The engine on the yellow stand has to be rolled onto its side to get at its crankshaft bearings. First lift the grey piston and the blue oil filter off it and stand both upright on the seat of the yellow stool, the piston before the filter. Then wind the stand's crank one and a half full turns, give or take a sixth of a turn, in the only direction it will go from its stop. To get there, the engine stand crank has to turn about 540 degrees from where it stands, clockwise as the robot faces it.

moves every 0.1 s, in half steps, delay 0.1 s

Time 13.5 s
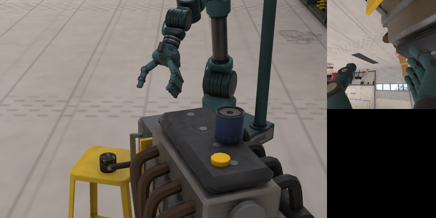C525 R496655635470575441590501456101t500439644i535558647m512559647r488559647l465558647

R573456419496480499500
R575460419496480499500
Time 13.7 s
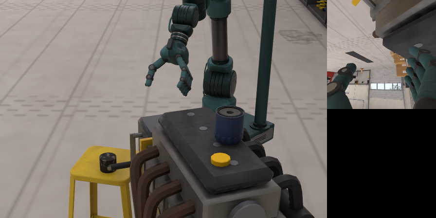C525 R504650627474575439592501462101t500439644i535558647m512559647r488559647l465558647

R576464417496480499500
R578468418496482501500
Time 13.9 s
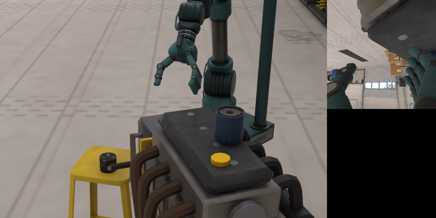C525 R511646619479574436595500468101t500439644i535558647m512559647r488559647l465558647

R576472415496482501500
R580476416496482501500
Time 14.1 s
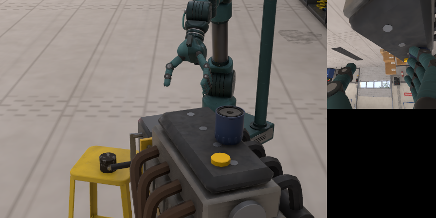C525 R519643611482573434597500474101t500439644i535558647m512559647r488559647l465558647

R580482416496484501500
R582488419496484499500
